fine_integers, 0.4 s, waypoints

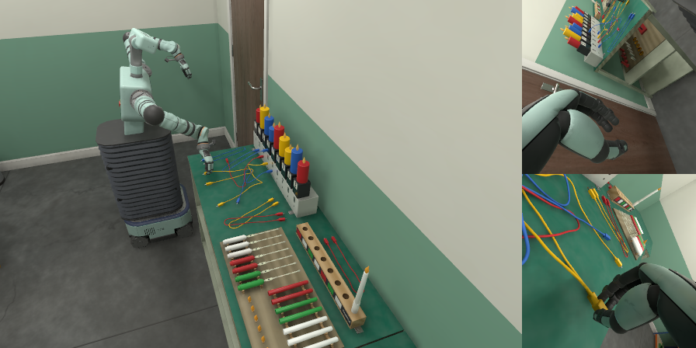R 324 -562 53, -21 -14 -97, 20 -97 9, 7, tips 13 29 104, 20 50 105, 5 49 105. L 381 323 238, 18 8 -98, -42 91 0, 21, tips 13 -23 104, 20 -56 105, 6 -56 105. Base. Camera 141 -1955 1076, 26 76 -60, 95 -32 0
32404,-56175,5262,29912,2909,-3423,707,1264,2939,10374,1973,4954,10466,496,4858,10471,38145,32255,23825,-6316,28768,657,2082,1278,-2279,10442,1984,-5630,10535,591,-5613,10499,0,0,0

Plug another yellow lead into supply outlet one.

34885,-54240,6268,29021,6994,-3108,0,1444,4379,9853,1879,4336,10256,446,4067,10081,38162,32241,23807,-6317,28772,655,2065,1289,-2315,10442,1989,-5599,10535,589,-5620,10496,12,11,1
